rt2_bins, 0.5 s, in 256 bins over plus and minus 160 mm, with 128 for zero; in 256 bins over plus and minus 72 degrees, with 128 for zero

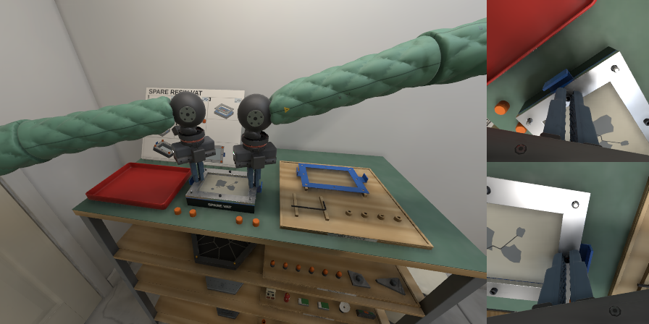R 565 -96 53, 0 -1 -100, 8 -100 1, 7. L 616 71 54, 0 0 -100, 42 -91 0, 7. Base. Camera 150 -12 379, 85 -11 -51, -13 -99 0

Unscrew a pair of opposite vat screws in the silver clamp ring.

0 128 127 128 128 128 231 255 128 128 128 128 128 232 255 128 128 128
